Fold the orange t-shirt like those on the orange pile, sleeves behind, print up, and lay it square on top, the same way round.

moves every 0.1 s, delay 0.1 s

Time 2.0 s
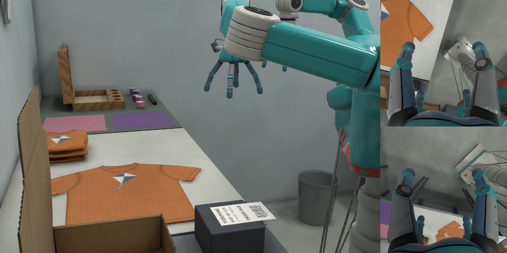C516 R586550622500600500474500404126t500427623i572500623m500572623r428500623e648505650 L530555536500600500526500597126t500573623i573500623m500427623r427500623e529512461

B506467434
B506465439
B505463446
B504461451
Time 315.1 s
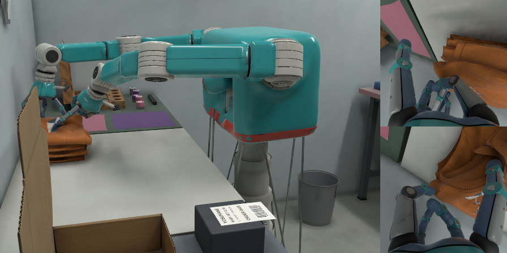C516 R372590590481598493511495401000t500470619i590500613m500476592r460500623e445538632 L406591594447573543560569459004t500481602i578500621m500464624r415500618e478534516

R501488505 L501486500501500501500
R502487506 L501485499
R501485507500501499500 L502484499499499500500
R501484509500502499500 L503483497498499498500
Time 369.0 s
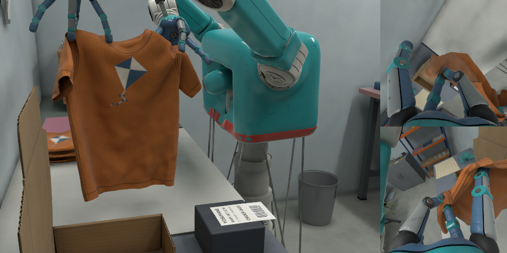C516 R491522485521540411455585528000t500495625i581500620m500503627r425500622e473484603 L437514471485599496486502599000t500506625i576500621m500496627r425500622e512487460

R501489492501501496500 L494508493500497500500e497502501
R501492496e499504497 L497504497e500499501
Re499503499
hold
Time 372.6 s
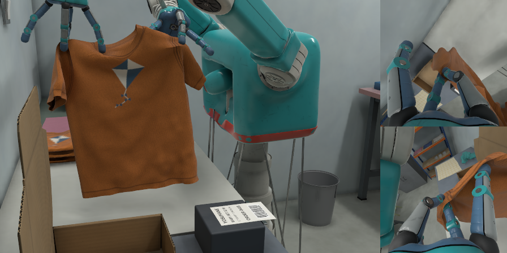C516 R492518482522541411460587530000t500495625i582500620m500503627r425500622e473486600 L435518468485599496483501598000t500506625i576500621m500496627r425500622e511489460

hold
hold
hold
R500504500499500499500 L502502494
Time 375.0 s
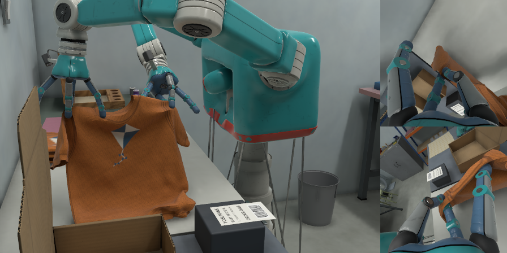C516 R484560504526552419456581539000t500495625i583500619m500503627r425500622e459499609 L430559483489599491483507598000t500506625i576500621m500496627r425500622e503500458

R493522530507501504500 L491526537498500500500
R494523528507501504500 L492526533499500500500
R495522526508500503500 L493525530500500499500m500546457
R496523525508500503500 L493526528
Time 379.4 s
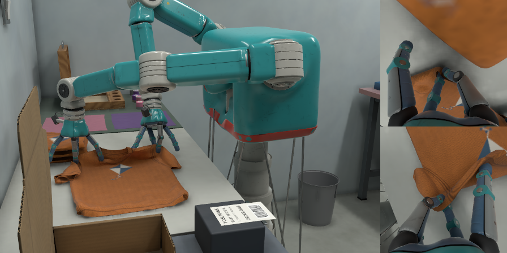C516 R471609561510590457445541573000t500495625i583500619m500502626r425500622e461493610 L413611547497600499483500599000t500505625i576500621m500496627r425500622e478540516

hold
hold
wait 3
Rt500530475m500456459 L501497501t500468474m500546458
Rt500521483i504500497m500467473r494500497 L500496501t500478483i505500498m500534473r494500498
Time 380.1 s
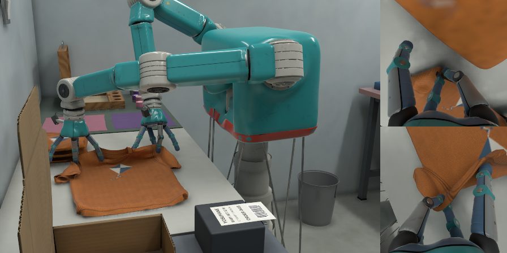C516 R471609561510590458445540573000t500495625i583500619m500502626r425500622e462493610 L413612547497600499483500599000t500506625i576500621m500496627r425500622e478541516

Rt500498496i507500495m500490489r486500492 L500496500t500502496i513500493m500511489r486500492
Rt500482500i512500491m500516497r485500491 L501497500t500516499i517500490m500485496r485500491
Rt500481499m500523497 L501496500t500519499i514500491m500476498
Rt500482500m500527497r489500492 Lt500519499i510500492m500474496r490500493
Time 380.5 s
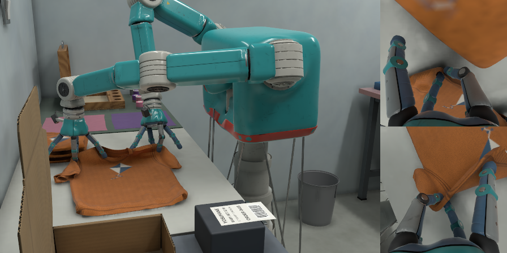C516 R471609561510590458445540573007t500485623i589500614m500505623r413500615e462493610 L413611547497600499483500598007t500514623i589500615m500494623r412500615e478540516

Rt500493499m500516500 L501497500t500508499m500485499r493500494
Rt500499500i503500498m500506501 Lt500501500m500495500r495500496
Rt500502500 Lm500500501
R500499501 L501498500
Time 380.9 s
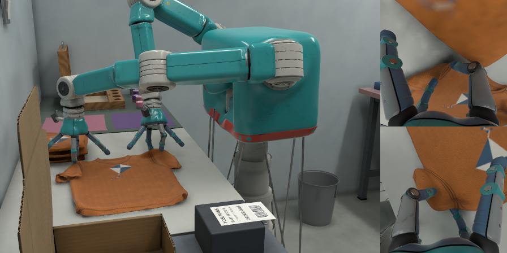C516 R471609561510590458445540573038t500474623i595500610m500526623r404500609e462493610 L413610547497600499483500598038t500525623i595500609m500474622r404500609e478540516

R499497506m500499500 L501494500
R498495512i502500498m500499500 L501489500
R498494515 L501486501
R497494515 L501486501
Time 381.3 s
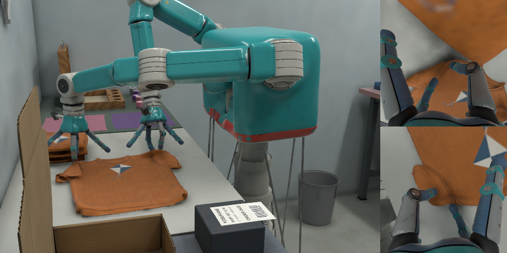C516 R470608565510590458445540573036t500475623i595500610m500525623r404500609e461492612 L413607547497600499483500599036t500524623i596500608m500475623r404500608e478538515

R497494515 L501488501
R497494515 L500488500
R497494515 L500487500
R498494514 L501487500
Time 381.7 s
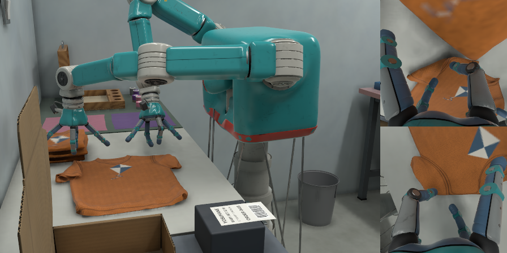C516 R468606572510590458445540573036t500475623i595500610m500524623r404500609e460490619 L413602547497600499483500599036t500524623i596500608m500475623r404500608e478535514

R499496508 L501492500
hold
hold
hold
R500498501500498501500 L504496496500503500500
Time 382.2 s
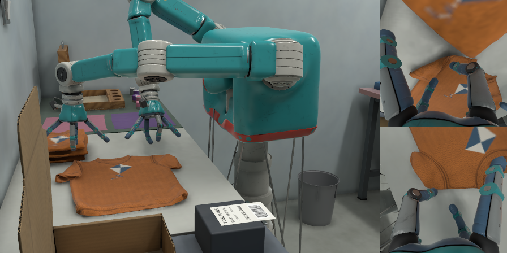C516 R468605574510590458445540573036t500475623i595500610m500524623r404500609e459489623 L413600547497600499483500598036t500524623i596500608m500475623r404500608e478533514

R499496501501496502500 L506494491500506500500
R498495500502495503500 L508492488500508500500
R498496500503494503500 L509492487500509499500
R498496501503493503500 L510492486500509499500
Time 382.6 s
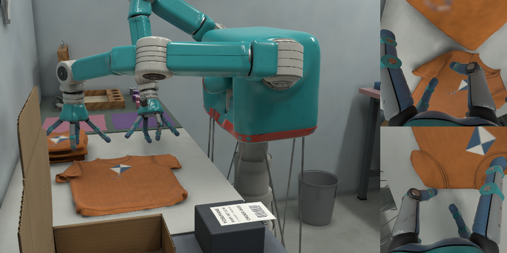C516 R467604575510591460440538571036t500475623i595500610m500524623r404500609e460488623 L415599544497600499491500600036t500524623i596500608m500475623r404500608e477530507

R497496501503493503500 L511493485500510499500
R497496500503492504500 L512493483500512500500
R497496499503491504500 L513494482500513500500
R497497499504491504500 L515494481500513499500
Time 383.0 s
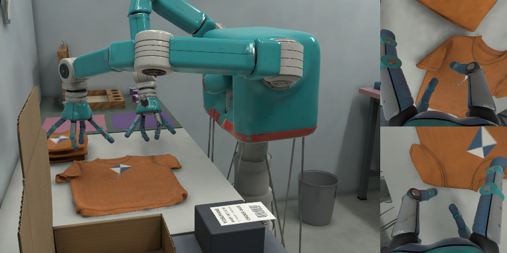C516 R465603575510593466431531565036t500475623i595500610m500524623r404500609e461487623 L419596537497600500507500600036t500524623i596500608m500475623r404500608e478526496

R496497500504491504500 L516495480500513499500e507489475
R496497499504491505500 L517495479500514499500
R497498498504490505500 L517495478500514499500
R497498498504489505500 L518496477500515499500
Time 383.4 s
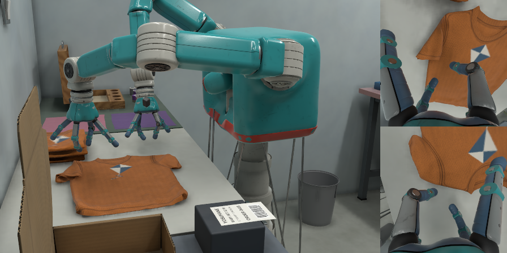C516 R463602575508596473421523557036t500475623i595500610m500524623r404500609e462486621 L426594528498600500527500596036t500524623i596500608m500475623r404500608e482521484

R495498498504490504500 L519498477499515499500
R495498497504489504500 L520498477499516499500
R496499497504488504500 L521499476500517499500
R496500496504487503500 L523501477500518499500
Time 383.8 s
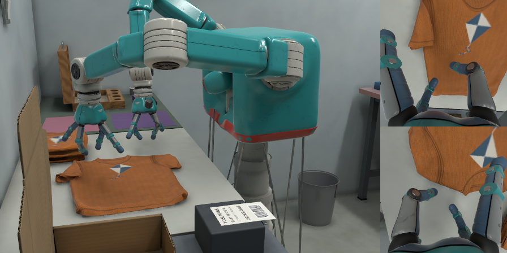C516 R461602574505598480411514544036t500475623i595500610m500524623r404500609e462486620 L434593518499600500549501587036t500524623i596500608m500475623r404500608e487519472

R495501496504486503500 L524502478500518500500
R495501496503486503500 L526504480500518500500
R496502495503486502500 L528505481499518500500
R496503495504486502500 L529507482499517499500
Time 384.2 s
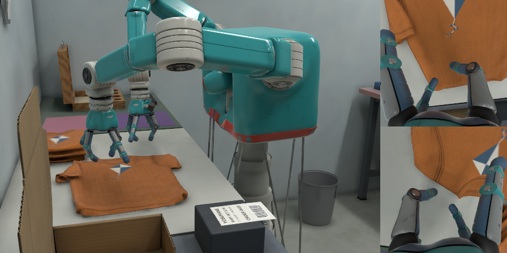C516 R459603572504599487403507525036t500475623i595500610m500524623r404500609e460489619 L444595508499600500571500571036t500524623i596500608m500475623r404500608e495518460

R495503495503487502500 L528507483500517499500
R495503495503488502500 L529508484500516500500
R496503494503489503500 L529509485500515500500
R496504495503489502500 L527509486500514500500
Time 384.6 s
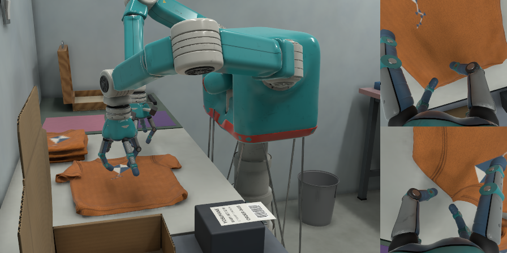C516 R456604570503600493400504506036t500475623i595500610m500524623r404500609e458494618 L457599500499600500587500550036t500524623i596500608m500475623r404500608e503518451

R496504495502490502500 L526509487500513499500e517500486
R496503495502491502500 L525508488500512499500e515498490
R497503496502491502500 L523507489500511500500e515500490
R498503496502492501500 L521507491499510500500
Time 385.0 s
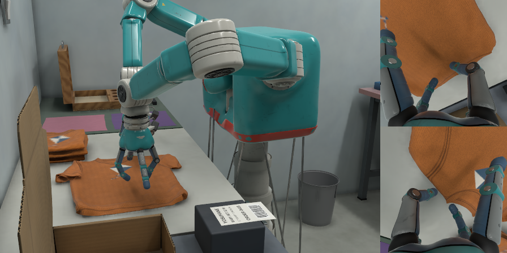C516 R454607568501600497400501490036t500475623i595500610m500524623r404500609e457497615 L468603494500600501595500531036t500524623i596500608m500475623r404500608e511518444

R498502496502494501500 L517506493500509500500
R499501498501497501500 L510504495500505500500
L504500498
hold
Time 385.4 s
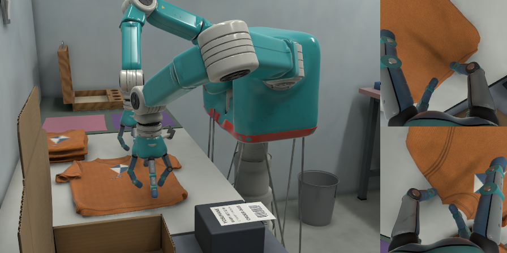C516 R453608566500600500402500481036t500475623i595500610m500524623r404500609e457500613 L475606491500600500598500519036t500524623i596500608m500475623r404500608e516519441

hold
R501501500 L500502501
R501504500 L500505502
R500506500 L501507503
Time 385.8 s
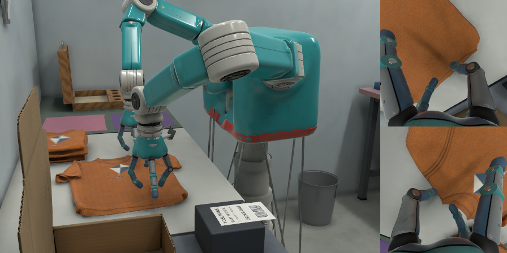C516 R453608566499600500402500481036t500475623i595500610m500524623r404500609e457500613 L475606491500600500598500520036t500524623i596500608m500475623r404500608e516519441

R500506500 L501508503
R500507500 L500509503
R500507500 L500510503
R501507500 L500510504
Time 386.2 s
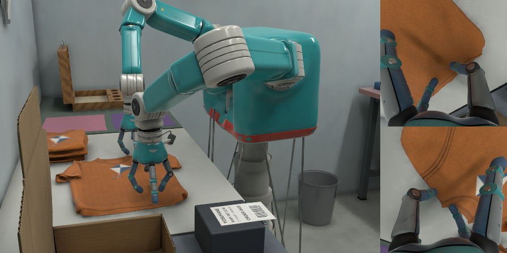C516 R453612566499600500402500481036t500475623i595500610m500524623r404500609e456502612 L475611492500600500598500520036t500524623i596500608m500475623r404500608e514522442

R501507501 L501509504
R501506501 L501507503
R501504500 L500505502
R501502500 L500502501
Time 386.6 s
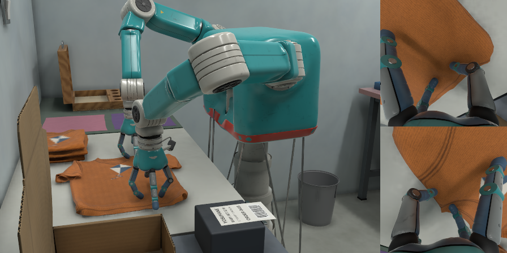C516 R453615566499600500402499481035t500475623i595500610m500524623r404500609e456505610 L475615494500600500598500520036t500524623i596500608m500475623r404500608e512525443

hold
Lt500499500
Lt500496498i500500501m500506498r501500501
Rt500503501m500498501 Lt500491496i498500502m500513495r503500503
Rt500504501m500497501 Lt500483492i496500503m500524488r505500504
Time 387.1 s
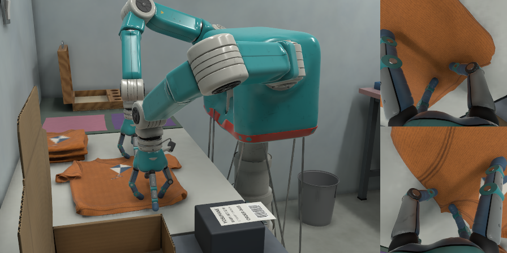C516 R453615566499600500402499481034t500476623i595500610m500523622r404500609e456505610 L475616494500600500598500520031t500522622i596500608m500477622r404500609e511525443

Rt500504500 Lt500477486i495500504m500531479r506500505
Rt500505500m500496501 Lt500480488i495500504m500526482r505500504
Rt500505500m500496500 Lt500488493i495500504m500516490r505500504
Rt500505500m500496500 Li495500504m500514492r505500504
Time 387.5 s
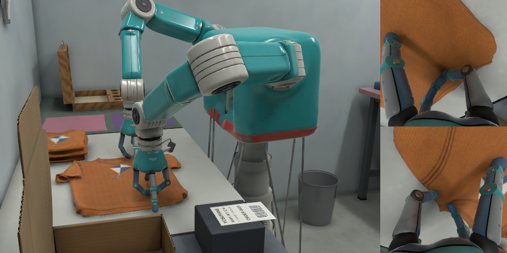C516 R453615566499600500402499481024t500481623i595500610m500519623r404500609e456505610 L475616494500600500598500520000t500506615i591500613m500498612r410500614e511526443

Rt500505500m500496500 Lt500508508i506500495m500488511r493500494
Rt500504500 Lt500502507m500489510
Rt500504501m500497501 Lt500498506m500491509
Rt500504501m500497501 Lt500492502m500498504
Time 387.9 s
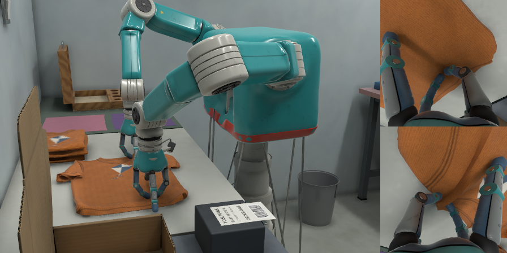C516 R453615566499600500402499481013t500488623i595500610m500514622r404500609e456505610 L475616494500600500598500520005t500509622i594500610m500491621r407500611e511526443

Rt500504501m500497501 Lt500491500m500503501
Rt500505500m500496500 Lm500505500
R500499500t500505500i501500499m500496500 L500499500m500506500
Rt500505500m500496500 Lm500506500
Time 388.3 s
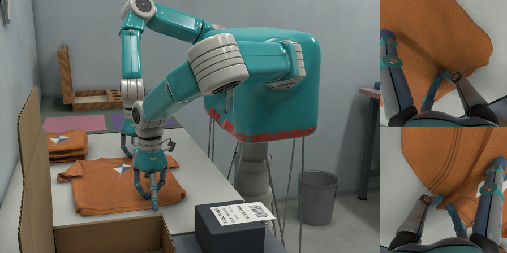C516 R453615566499600500402499481004t500493623i595500610m500511623r404500609e456505610 L475616494500600500598500520000t500501623i596500609m500491624r405500610e511525443

Rt500506499m500495500 Lm500508501
Rt500501499m500495500 Lm500509500
Rt500504498m500496498 Lt500492496m500516494r499500499
Rt500515492i500500499m500482489r501500501 Lt500480487i497500502m500527478r501500501
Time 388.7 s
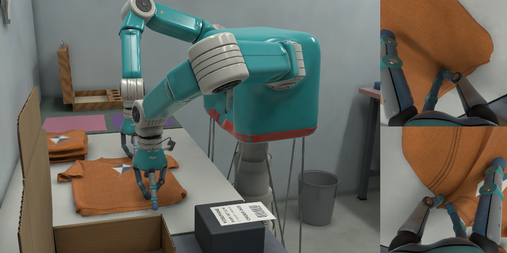C516 R453615566499600500402499481002t500494625i594500610m500509624r404500609e456505611 L474615494499600500598501520000t500503625i596500609m500494627r405500610e511525443

Rt500525483i498500502m500470476r504500503 Lt500470476i495500504m500538461r504500503
Rt500530475i496500503m500463465r506500505 Lt500469473i495500504m500541456r506500505
Ri495500504 Lt500471475i495500504m500541458r506500505
Ri495500504r505500504 Li495500504r505500504
